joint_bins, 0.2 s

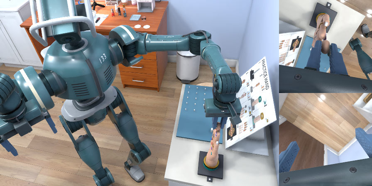R joints -6 125 39 117 -45 98 -136, 306 -282 490, 0 0 -100, 0 100 0, 110. L joints 97 42 -87 77 -86 99 -5, 544 268 326, -1 0 -100, -64 -77 1, 17. Torso joints 404. Base. Camera 837 -217 1036, -61 36 -70, 59 80 -10

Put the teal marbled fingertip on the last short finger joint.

128 128 128 128 128 128 128 255 121 117 126 114 123 120 98 25 128 128 128 128
